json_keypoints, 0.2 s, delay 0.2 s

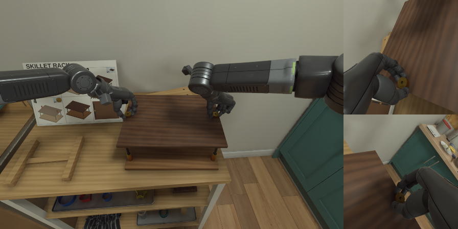R 539 -165 690, 0 0 -100, 51 -86 0, 18, tips 17 30 124, 24 61 125, 6 63 126, -10 43 56, -22 42 51. L 536 171 690, 1 0 -100, -69 72 -1, 18, tips 15 -30 124, 24 -63 125, 6 -62 125, -10 -43 56, -22 -42 51. Base. Head 0 44. Camera 77 1 1129, 72 0 -69, 0 -100 0
{"right": {"points": [538.6, -165.3, 810.0, 529.2, -149.2, 690.0, 548.4, -181.5, 690.0], "thumb": [16.6, 29.6, 124.4], "index": [23.9, 60.8, 125.0], "middle": [6.1, 63.5, 125.9], "ring": [-10.0, 42.9, 56.0], "little": [-22.0, 42.3, 50.7]}, "left": {"points": [535.5, 171.4, 810.1, 523.2, 184.6, 689.9, 549.5, 157.1, 690.2], "thumb": [14.7, -29.7, 124.3], "index": [23.5, -63.1, 125.3], "middle": [5.9, -62.3, 125.3], "ring": [-10.1, -42.8, 55.6], "little": [-22.0, -42.1, 50.6]}, "base": [0.0, 0.0, 0.000], "head": [0.002, 0.761]}

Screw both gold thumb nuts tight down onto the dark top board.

{"right": {"points": [538.4, -165.8, 809.8, 532.6, -156.0, 689.8, 544.4, -175.8, 689.8], "thumb": [17.6, 41.1, 120.9], "index": [22.9, 57.4, 124.1], "middle": [5.8, 56.0, 122.9], "ring": [-10.4, 42.4, 56.0], "little": [-21.7, 42.3, 50.8]}, "left": {"points": [536.5, 172.2, 809.2, 530.4, 181.7, 689.2, 542.7, 162.5, 689.2], "thumb": [12.2, -42.2, 120.3], "index": [22.5, -55.9, 123.1], "middle": [5.8, -56.4, 123.0], "ring": [-10.2, -42.6, 55.8], "little": [-21.4, -41.4, 51.0]}, "base": [0.0, -0.1, 0.000]}
